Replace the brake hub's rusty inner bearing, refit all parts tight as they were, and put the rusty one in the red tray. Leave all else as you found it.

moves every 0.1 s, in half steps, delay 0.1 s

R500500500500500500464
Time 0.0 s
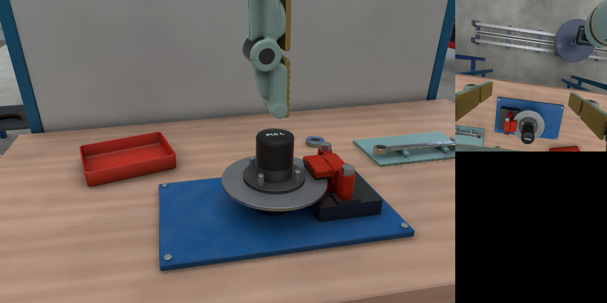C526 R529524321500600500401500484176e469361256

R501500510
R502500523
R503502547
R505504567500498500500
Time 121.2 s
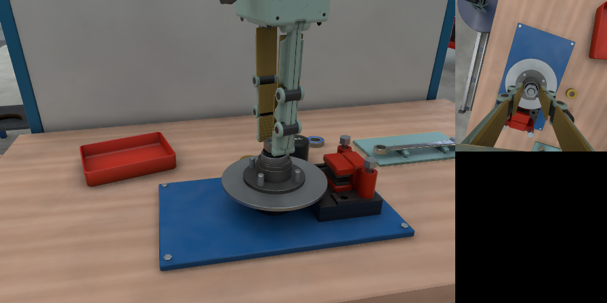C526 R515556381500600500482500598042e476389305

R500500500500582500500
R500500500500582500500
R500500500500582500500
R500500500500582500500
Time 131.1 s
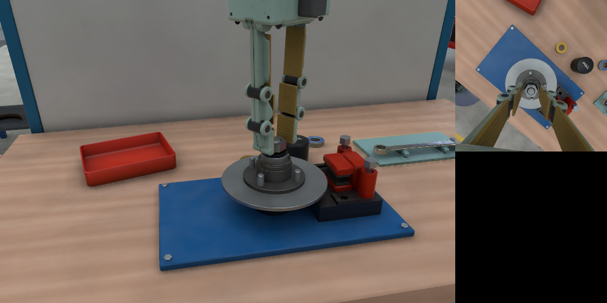C526 R515556381500600500582500557042e476389305

R499500501500544500500
R500500500500514500500
hold
hold
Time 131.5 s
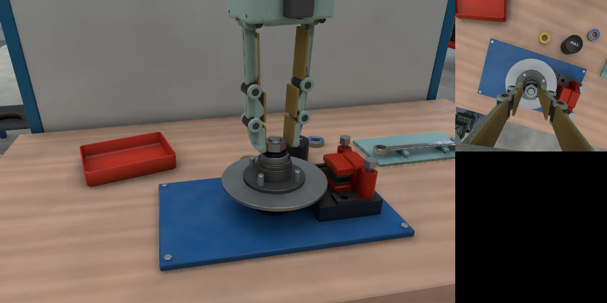C526 R515556381500600500595500532042e476389305

R500500500500500500460
R500500500500500500460
R500500500500500500460
R500500500500500500460
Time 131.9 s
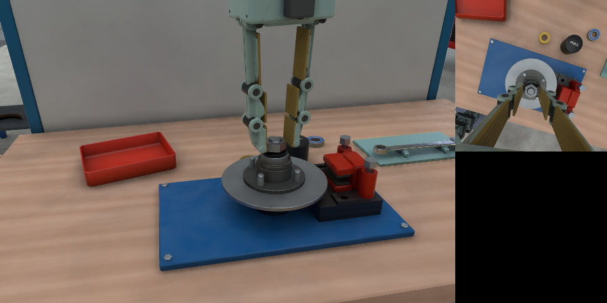C526 R515556381500600500595500532030e476389305

hold
hold
hold
hold
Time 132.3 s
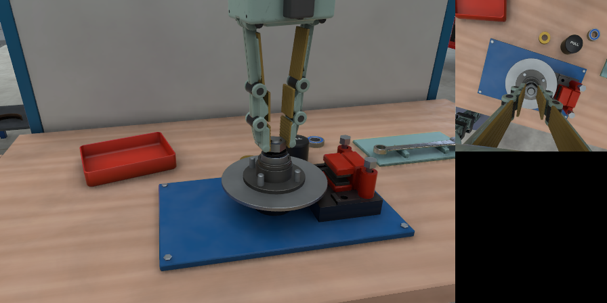C526 R515556381500600500595500532028e476389305

R500500500500492500500
R500500500500462500500
R500500500500432500500
R500500500500420500500
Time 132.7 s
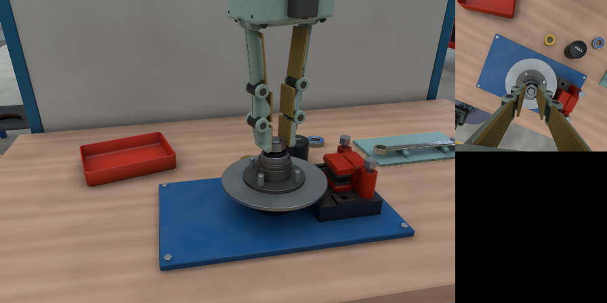C526 R515556381500600500583500556028e476389305

R500500500500418500500
R500500500500418500500
R500500500500418500500
R500500500500418500500
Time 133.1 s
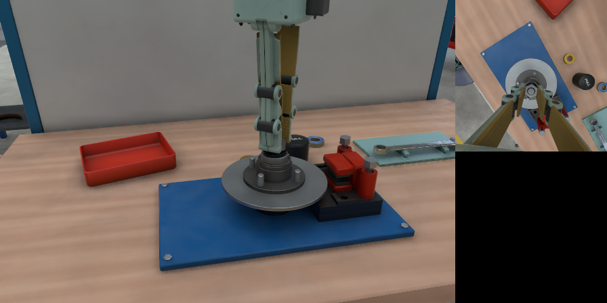C526 R515556381500600500535500594028e476389305

R500500500500418500500
R500500500500418500500
R500500500500418500500
R500500500500418500500
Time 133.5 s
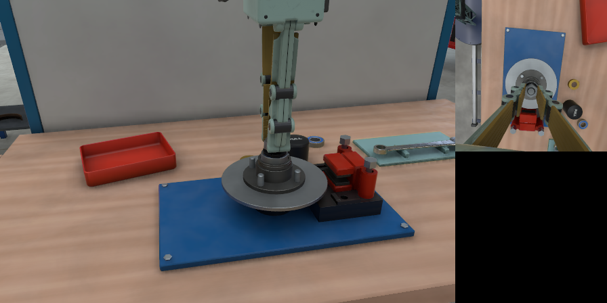C526 R515556381500600500474500597028e476389305

R500500500500418500500
R500500500500418500500
R499500499500418500500
R499500499500418500500
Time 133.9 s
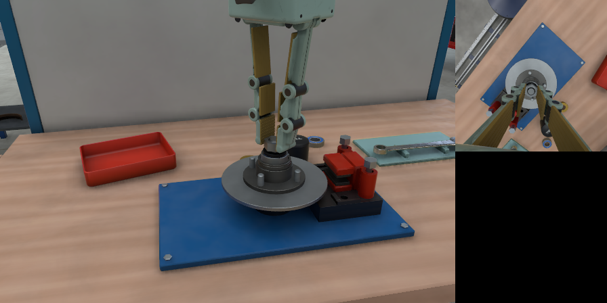C526 R515556381500600500423500564028e476389305

R499500499500418500500
R500500500500418500500
R501500499500418500500
R501500499500418500500
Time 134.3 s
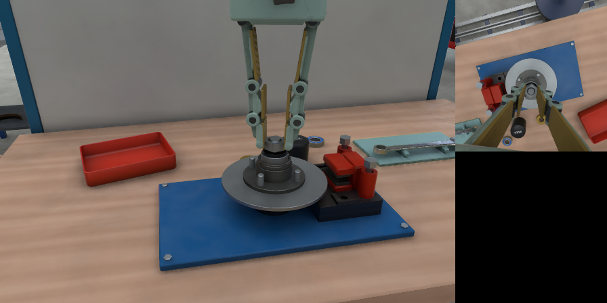C526 R515556381500600500400500507028e476389305

R501500499500418500500
R500500500500418500500
R501500499500416500500
R501500499500416500500
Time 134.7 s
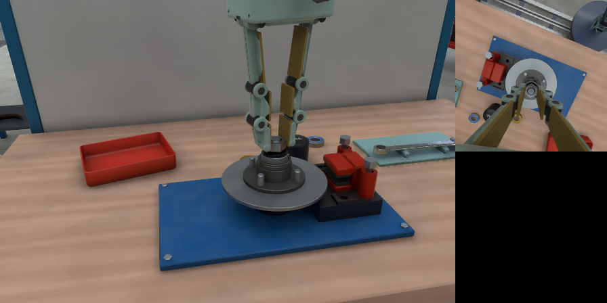C526 R515556381500600500415500447028e476389305

R501500499500418500500
R501500499500418500500
R501500499500418500500
R501500499500418500500
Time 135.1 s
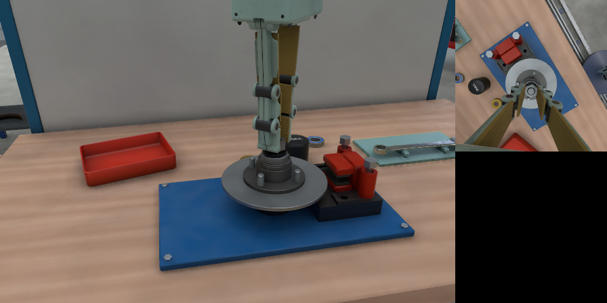C526 R515556381500600500461500408028e476389305

R501500499500418500500
R501500499500418500500
R501500499500418500500
R503500500500418500500
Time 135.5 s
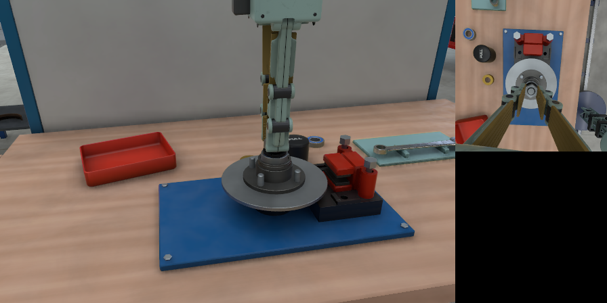C526 R515555381500600500522500402028e476389305

R503500500500418500500
R503500500500418500500
R501500501500430500500
R501500501500462500500
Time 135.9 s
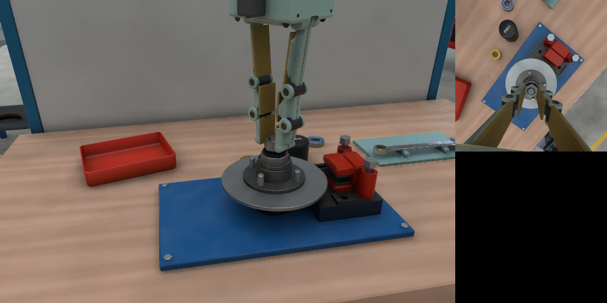C526 R515555381500600500572500431028e476389305

hold
hold
R501500501500500500514
hold
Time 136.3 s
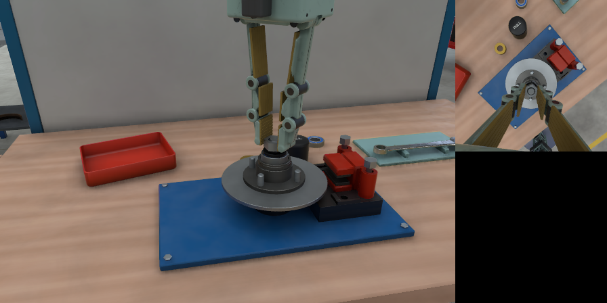C526 R515555381500600500576500435028e476389305

hold
hold
R500500500500504500500
R500500500500528500500
